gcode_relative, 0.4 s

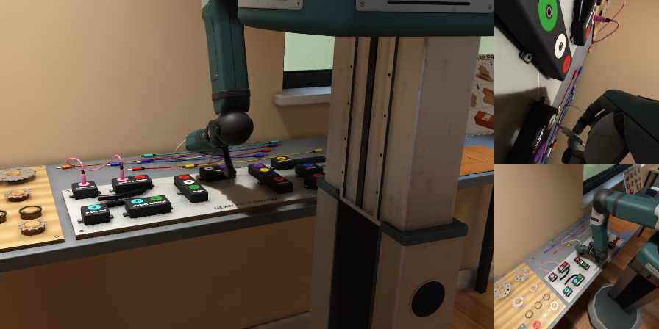R 61 -485 72, -53 -69 -50, 78 -62 3, 0, tips 18 36 107, 19 54 108, 7 45 63. Base. Camera 401 660 426, -34 -89 -31, -94 35 2

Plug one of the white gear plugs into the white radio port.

G91 G1 X0.0 Y0.0 Z0.0 A0.0 B0.0 C0.0 S0.2
